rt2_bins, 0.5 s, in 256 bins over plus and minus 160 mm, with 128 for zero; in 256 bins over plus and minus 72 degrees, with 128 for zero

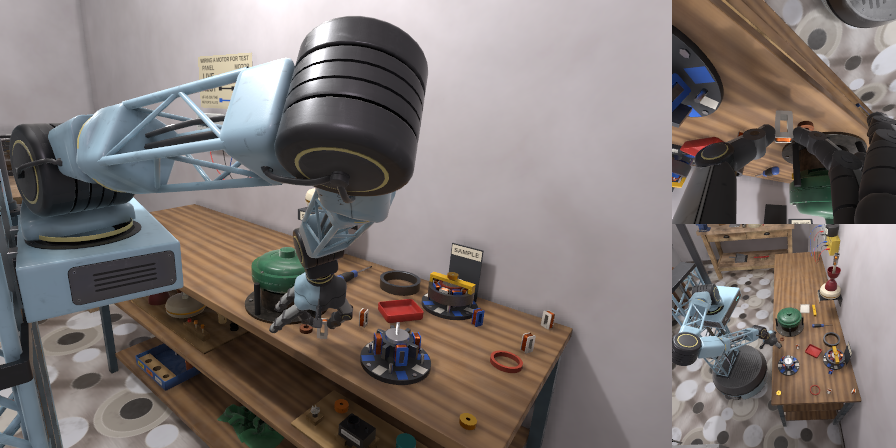R 512 -23 73, 30 36 -88, -76 65 1, 20, tips 0 -23 175, 30 112 167, 0 20 177, -30 110 168. Base. Camera 13 -741 583, 57 77 -29, 81 -59 3

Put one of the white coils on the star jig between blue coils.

0 141 58 167 123 133 94 246 128 128 128 128 121 132 128 128 128 128 122 131 128 128 128
